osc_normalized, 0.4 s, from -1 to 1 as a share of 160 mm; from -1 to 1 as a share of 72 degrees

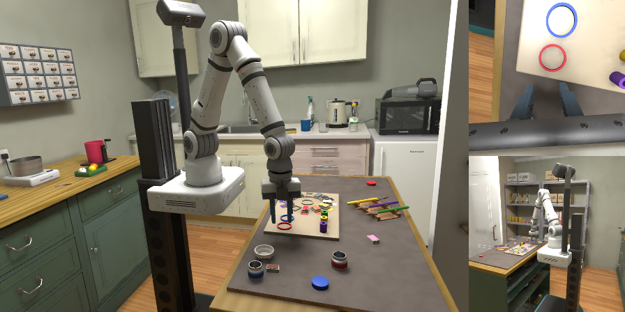R 407 -193 74, -1 1 -100, 95 32 0, 37. Base. Camera 586 -1019 486, -35 91 -24, 94 34 -7

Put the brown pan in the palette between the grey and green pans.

[0.040, -0.591, -0.005, 0.003, 0.000, -0.089, 0.33, 0.000, 0.000, 0.000]
